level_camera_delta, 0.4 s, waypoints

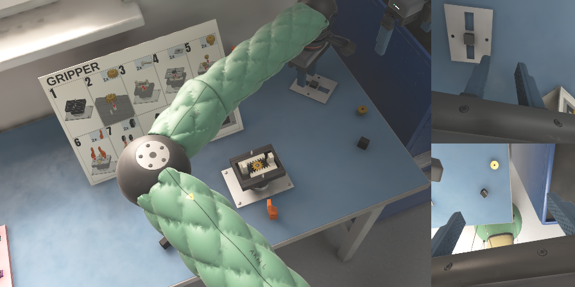R 339 682 654, 0 100 0, 88 0 48, 110. L 160 857 705, 0 100 -1, -63 0 -77, 34. Camera 969, -7 85 52, 100 8 0

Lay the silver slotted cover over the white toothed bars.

R500500500500500500500 L536553554501486500500
